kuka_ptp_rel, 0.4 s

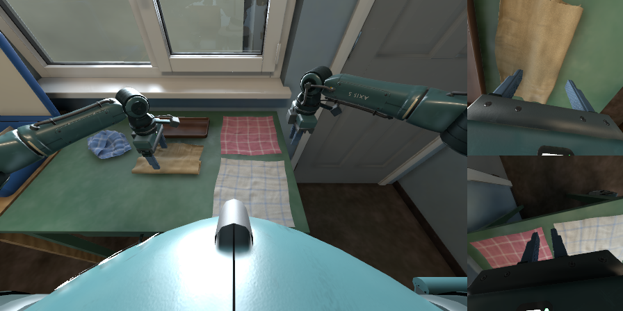R joints 86 38 -94 81 -92 83 -47, 536 -215 852, 0 1 -100, -100 0 0, 24. L joints 67 49 -75 94 75 -89 -46, 485 260 820, 0 0 -100, -100 -1 0, 86. Torso joints 343. Base. Head 0 50. Camera 106 0 1267, 65 0 -76, 0 -100 0

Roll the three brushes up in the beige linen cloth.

L: PTP_REL {A1 -0.09, A2 -0.54, A3 -0.12, A4 0.36, A5 -0.06, A6 -0.44, A7 0.96}
L: GRIP(94.4)
